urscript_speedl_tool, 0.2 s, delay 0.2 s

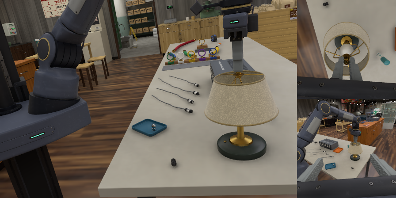R -377 -46 418, 88 17 44, 45 -5 -89, 110. L 195 154 593, 0 100 0, 38 0 92, 13. Camera 1141, -5 33 94, 99 15 0

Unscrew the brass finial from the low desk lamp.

speedl(in_tool([0.000, 0.000, 0.000, 0.00, 0.00, 0.00]), a=5) # right
rq_move(0) # right
speedl(in_tool([-0.001, 0.002, -0.001, 0.00, 0.03, -2.12]), a=5) # left
rq_move(255) # left
